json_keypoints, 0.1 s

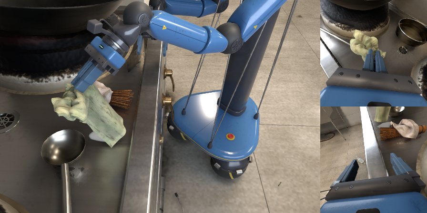R 404 -149 837, 66 56 -50, 65 -76 0, 94. L 782 19 984, 84 -6 -54, -7 -100 0, 8. Camera 944 500 1379, -47 -52 -71, -74 67 0
{"right": {"points": [325.3, -216.3, 897.3, 367.0, -105.5, 837.0, 441.3, -192.0, 837.1]}, "left": {"points": [681.4, 25.8, 1048.8, 781.0, 4.3, 983.9, 783.1, 32.7, 983.9]}}

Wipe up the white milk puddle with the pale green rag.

{"right": {"points": [325.3, -216.3, 897.3, 367.0, -105.5, 837.0, 441.3, -192.0, 837.2]}, "left": {"points": [681.2, 26.0, 1048.8, 781.0, 6.0, 984.1, 782.9, 30.9, 984.1]}}
